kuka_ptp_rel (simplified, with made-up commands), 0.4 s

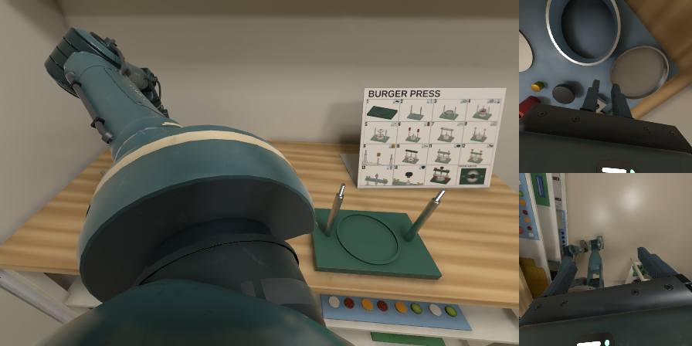R joints -9 120 31 128 -54 86 -132, 307 -281 263, 0 0 -100, 0 -100 0, 110. L joints 58 122 -110 51 -43 68 99, -66 784 85, 1 -1 -100, -7 100 -1, 23. Torso joints 423. Base. Head 72 39. Camera 55 81 482, 23 74 -64, 95 -30 0

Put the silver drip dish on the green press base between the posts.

L: PTP_REL {A1 3.95, A2 -2.45, A3 -5.73, A4 -3.08, A5 1.47, A6 -1.93, A7 1.48}
